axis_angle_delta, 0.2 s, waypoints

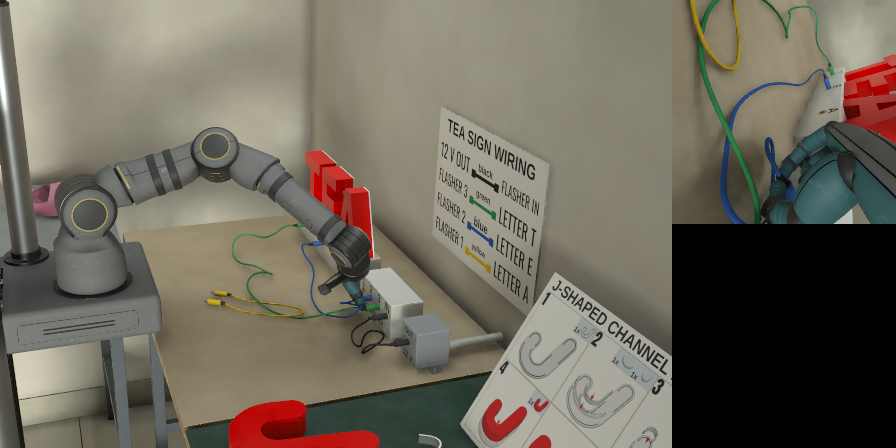R 578 -90 32, 38 -1 -93, 4 100 0, 0, tips 15 30 90, 16 44 91, 6 37 53. Base. Camera -6 -1552 839, 32 87 -37, 94 -33 2

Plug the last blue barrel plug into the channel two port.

position: 0.5 0.2 0.1; rotation: -0.04 -0.87 0.49 0.4; thumb: 0.0 0.3 0.0; index: 0.0 0.0 0.0; middle: 0.0 0.0 0.2
base: 0.0 0.0 0.0
